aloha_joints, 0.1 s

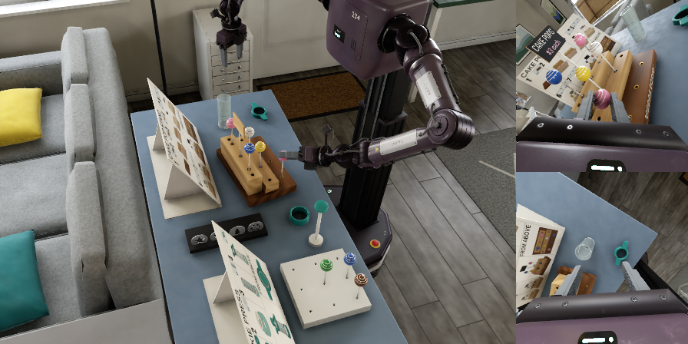R joints 129 63 -125 121 -82 14 32, 405 -289 273, 0 0 -100, -93 -36 0, 70. L joints 62 70 -125 117 31 3 6, 421 119 137, 61 -73 -32, -67 -25 -70, 28. Torso joints 866. Base. Camera 1083 1094 1257, -35 -61 -71, -87 49 2
[1.086, 1.220, -2.178, 2.047, 0.535, 0.059, 0.113, 0.26, 2.243, 1.102, -2.189, 2.105, -1.424, 0.241, 0.562, 0.63, 0.866, 0.000, 0.000, 0.000]

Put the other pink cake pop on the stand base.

[1.066, 1.200, -2.177, 2.022, 0.554, 0.065, 0.113, 0.24, 2.243, 1.102, -2.188, 2.105, -1.424, 0.241, 0.562, 0.63, 0.867, 0.000, 0.000, 0.000]
